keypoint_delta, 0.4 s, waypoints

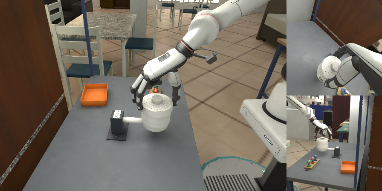R 61 407 578, -1 100 0, -99 -1 -13, 106, tips 21 3 177, 35 129 178, 9 130 178, -14 61 79, -31 59 72. Base. Camera 563, 1 55 84, 100 -3 0

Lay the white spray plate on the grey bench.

R498496501480498530527501471t500543497i498478500m499478498r499500500l501500500 B500500500
